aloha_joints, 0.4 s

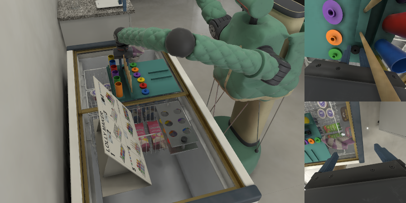R joints -11 117 24 104 119 -94 23, 632 -555 273, 0 0 -100, 0 -100 0, 110. L joints 116 1 -115 88 -62 69 -22, 716 -242 29, 0 0 -100, 99 -14 0, 26. Torso joints 475. Base. Camera 967 1026 906, -24 -70 -67, -95 32 0
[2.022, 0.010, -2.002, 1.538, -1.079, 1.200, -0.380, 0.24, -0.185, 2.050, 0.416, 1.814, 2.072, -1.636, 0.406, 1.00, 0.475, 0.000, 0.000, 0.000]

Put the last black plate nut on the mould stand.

[2.095, 0.031, -1.965, 1.526, -1.009, 1.263, -0.357, 0.00, -0.183, 2.051, 0.417, 1.813, 2.073, -1.638, 0.406, 1.00, 0.474, 0.000, 0.000, 0.000]
